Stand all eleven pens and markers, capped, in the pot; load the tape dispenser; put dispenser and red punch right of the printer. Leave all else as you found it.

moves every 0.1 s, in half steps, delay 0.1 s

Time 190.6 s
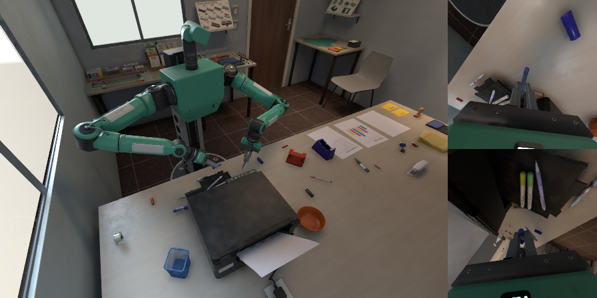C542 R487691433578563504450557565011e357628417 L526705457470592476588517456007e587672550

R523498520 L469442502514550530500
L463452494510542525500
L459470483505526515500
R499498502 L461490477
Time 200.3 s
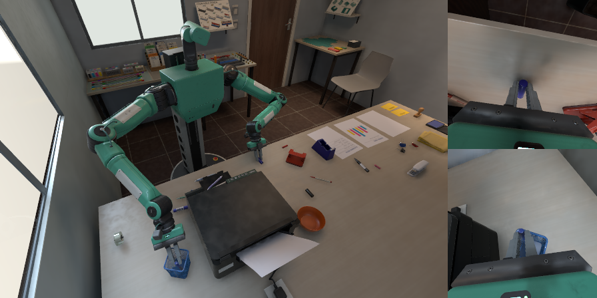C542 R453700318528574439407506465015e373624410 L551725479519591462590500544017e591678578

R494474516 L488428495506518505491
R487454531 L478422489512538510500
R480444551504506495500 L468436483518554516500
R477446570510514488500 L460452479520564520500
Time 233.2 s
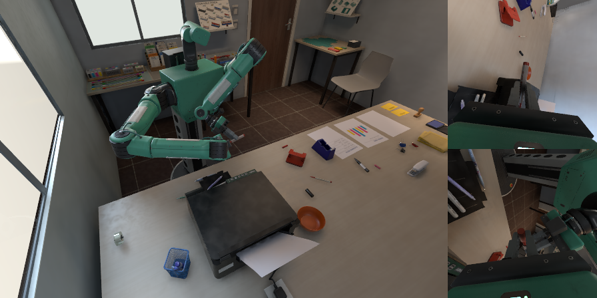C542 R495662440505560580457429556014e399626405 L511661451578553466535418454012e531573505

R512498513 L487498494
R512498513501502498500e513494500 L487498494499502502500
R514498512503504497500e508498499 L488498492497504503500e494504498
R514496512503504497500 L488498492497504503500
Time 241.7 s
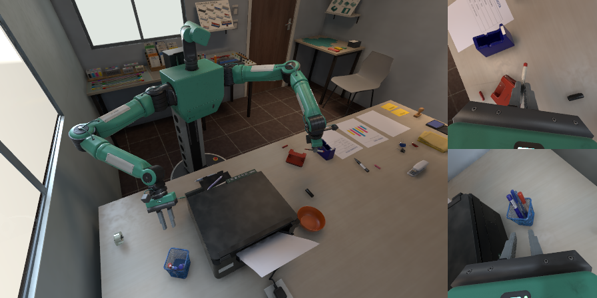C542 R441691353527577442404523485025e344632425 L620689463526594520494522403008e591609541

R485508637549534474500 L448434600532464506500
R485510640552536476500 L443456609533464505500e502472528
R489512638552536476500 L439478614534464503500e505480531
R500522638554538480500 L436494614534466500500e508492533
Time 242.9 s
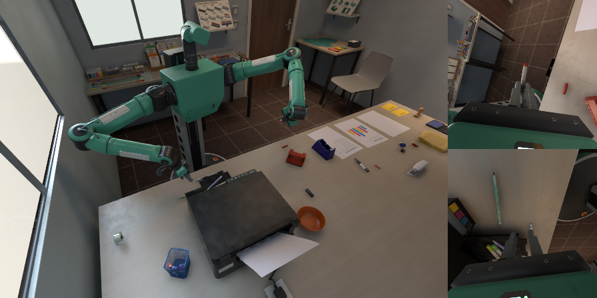C542 R450713432537592514450507587025e340637428 L588677520493565576543570443008e596600562

R505504510
R500500503 L497498503
hold
hold
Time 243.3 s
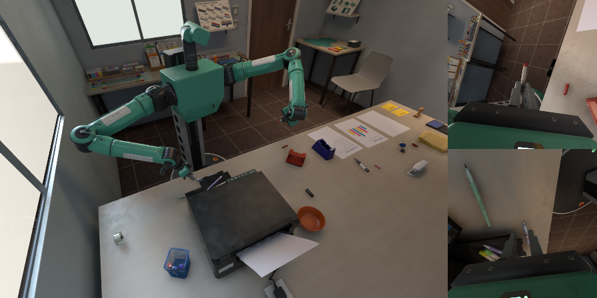C542 R452716436538591518455501589025e342637426 L588677520493565576543571444008e596600562

R499498502
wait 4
R500498500502500501500
hold
hold
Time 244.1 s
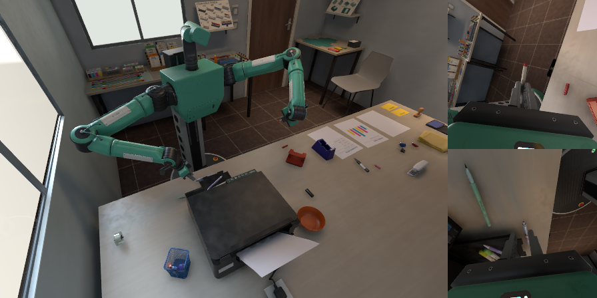C542 R451716436538591519455500589025e342637426 L588677520493565576543571444008e596600562

R499500502
hold
R500502503
R506520511
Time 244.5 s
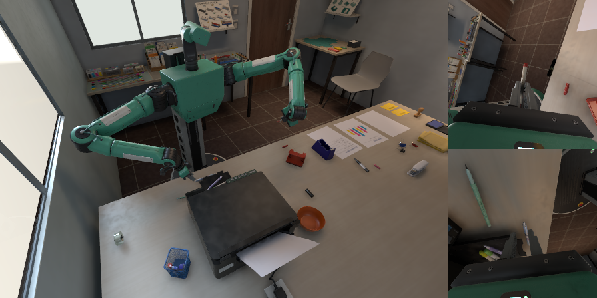C542 R451716436538591519455500589025e342637426 L588677520493565576543571444008e596600562

R513538519
R516542519
R514536515
R511530512
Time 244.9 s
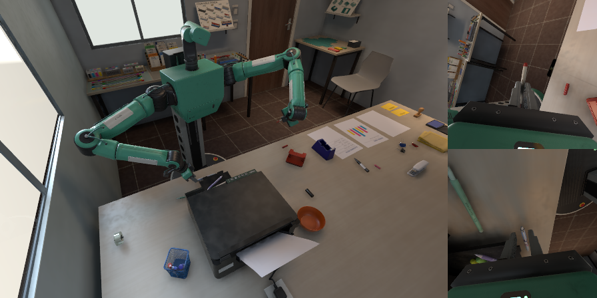C542 R454724439538591519455500589025e346640423 L588677520493565576543571444008e596600562

R509522508
R506512505
hold
R503504503498500499475
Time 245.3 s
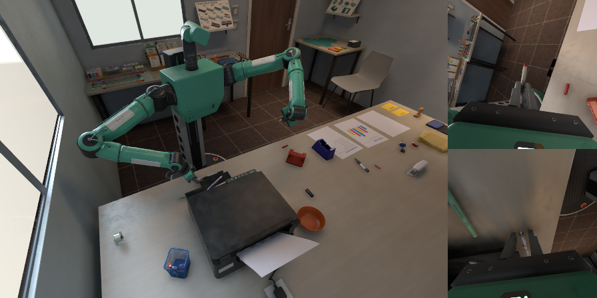C542 R456727440538591519455500589025e349642422 L588677520493565576543571444008e596600562

hold
hold
hold
hold
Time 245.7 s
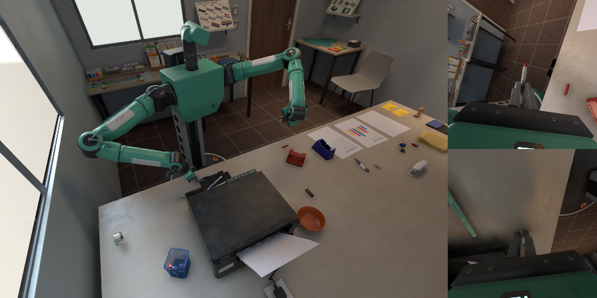C542 R456727440538591519455500589009e350642422 L588677520493565576543571444008e596600562

hold
R500476500
R500444500
R491414498496494502500
R481396497489486504500
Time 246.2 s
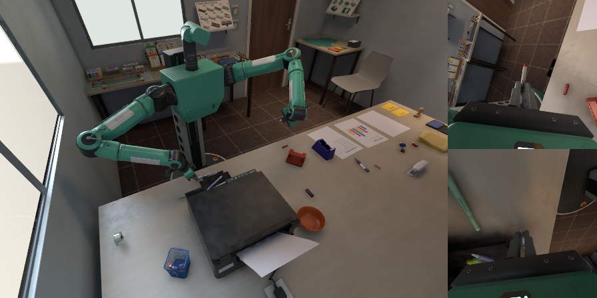C542 R456722440538591518455501589009e348640423 L588677520493565576543571444008e596600562

R470386492482476506500
R461380484475468508500
R457380473472464508500
R456384462471462509500
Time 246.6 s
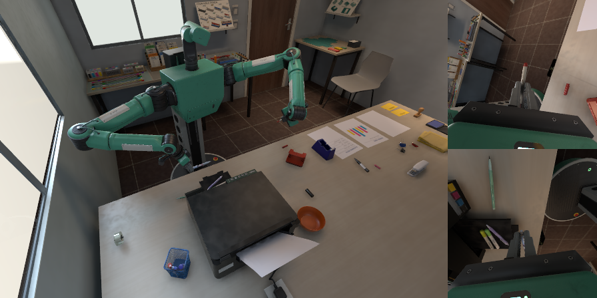C542 R449694437531595510438512577009e338632429 L588677520493565576543571444008e596600562

R460402439470460514500
R466422410469458515500e503480500
R476452387471458515500e515484489
R484480375473462516500e525492480
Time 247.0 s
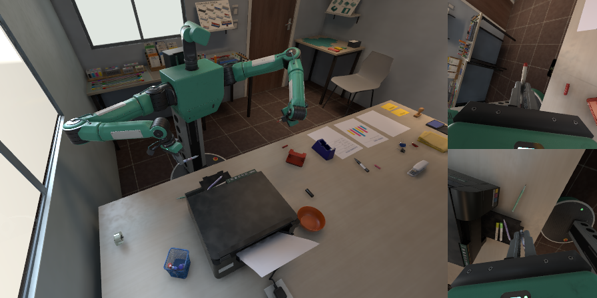C542 R441676423522597498418520554009e337629431 L588677520493565576543571444008e596600562

R486494369476464516500e531494476
R487498368477464517500
R490498367477466517500
R493498367479466519500
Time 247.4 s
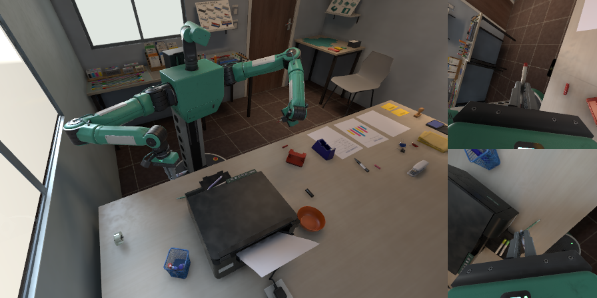C542 R438674391512598484404515522009e344627425 L588677520493565576543571444008e596600562

R499496367479464521500
R504494369480464523500
R513490371482466524500e573488458
R522488371481466526500e586484455
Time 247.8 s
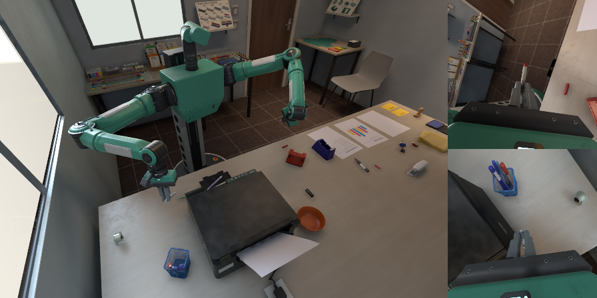C542 R438673365503597474400502497009e352626419 L588677520493565576543571444008e596600562

R529486374482466527500e591486459
R530486383485468524500e592488463
R524486407486474519500e575490475
R518488433488482514500
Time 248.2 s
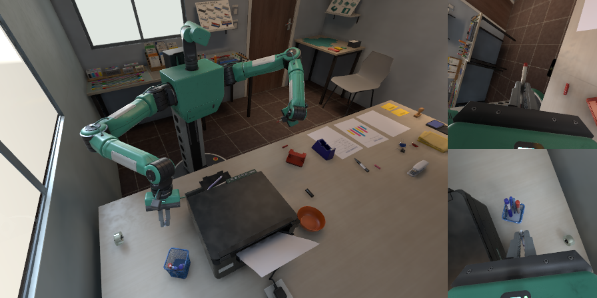C542 R444671338493593463405482473009e370623411 L588677520493565576543571444008e596600562

R509494465493490508500
R503498487497496503500
hold
hold
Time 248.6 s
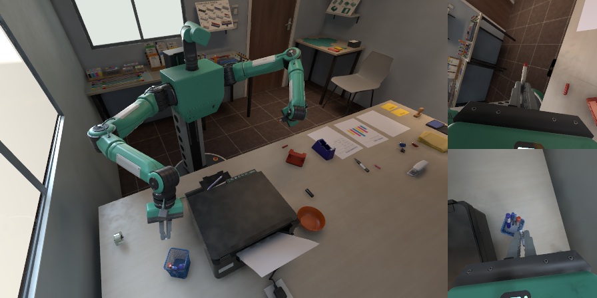C542 R446669328490590458410474466009e378622409 L588677520493565576543571444008e596600563

hold
R502492494488498490508
R506486487473496479500
R507480482464494469500
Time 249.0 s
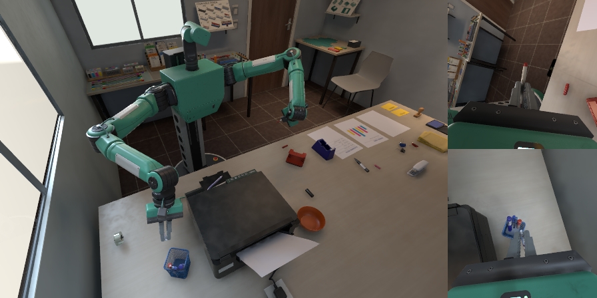C542 R447669327495588452409477466009e376622409 L588677520493565576543571444008e596600563

R508476478456492462500
R508476475453492460500
R510484477453492462500
R508516488464494471500
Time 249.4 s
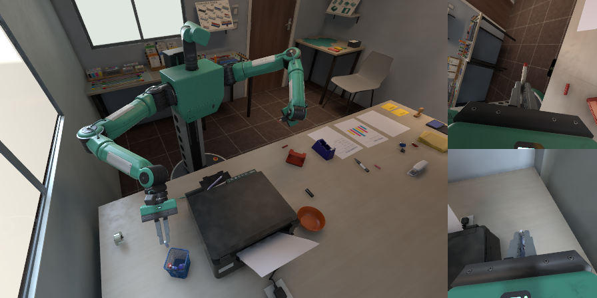C542 R449664322521565427406492466009e362627414 L588677520493565576543571444008e596600563

R503548497476496482500
R499564502488498490500
R498568506495500496500
R495566509
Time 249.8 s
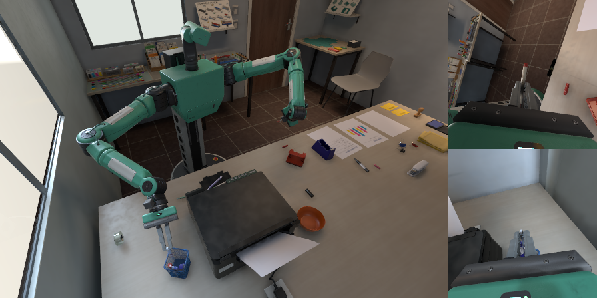C542 R450675321530550419407499464009e356634417 L588677520493565576543571444008e596600563

R497560510
R495556509e508514497
R498552506e514510493
R500546503502500501500e512512495
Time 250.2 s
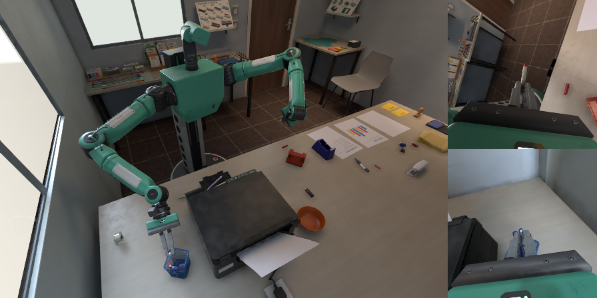C542 R449689322530550419407499464009e357638417 L588677520493565576543571444008e596600562

R500538500503500503500
R503532497506500502500
R504524495507500504500
R503510497505500504500
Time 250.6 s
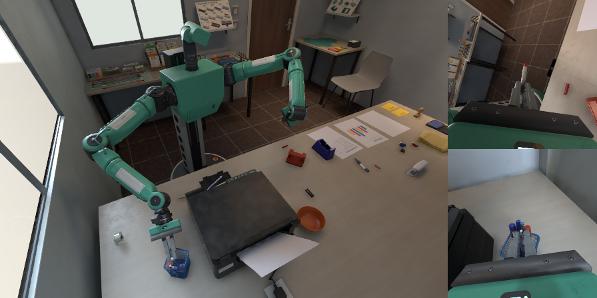C542 R449698321529553421407498464009e359640416 L588677520493565576543571444008e596600563

hold
hold
hold
R499502502502500501511
hold
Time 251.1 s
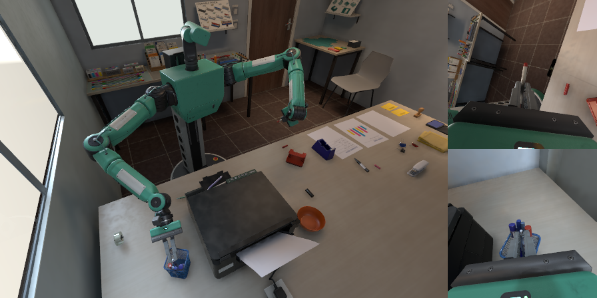C542 R450698321529554421407498464009e361640415 L588677520493565576543571444008e596600563

R499498504
R494480519
R486460538500502500504
R482444558504508493500
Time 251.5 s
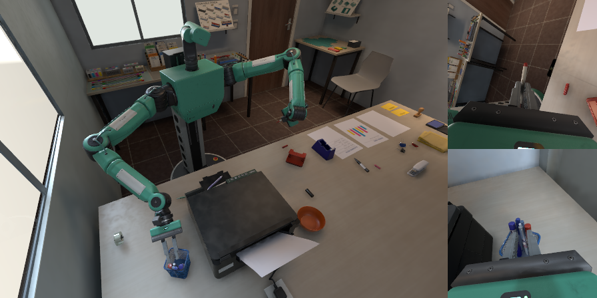C542 R449698322529555422407498464020e360640416 L588677520493565576543571444008e596600563

R483438572510516482500
R485440590523532464500
R490446607534552448500
R492448617538564440500
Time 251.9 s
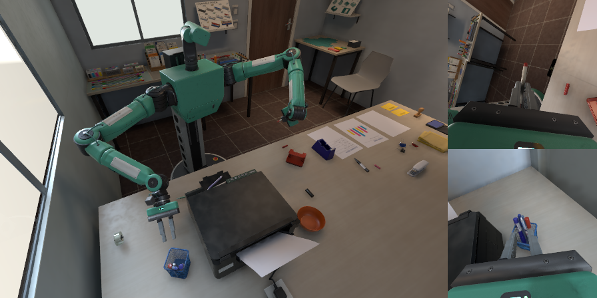C542 R445685338526558423403514478024e349636421 L588677520493565576543571444008e596600563

R495450620538568438500
R502456620538572438500e495488503
R512466621535576441500e513492490
R530480621533578444500e535500475
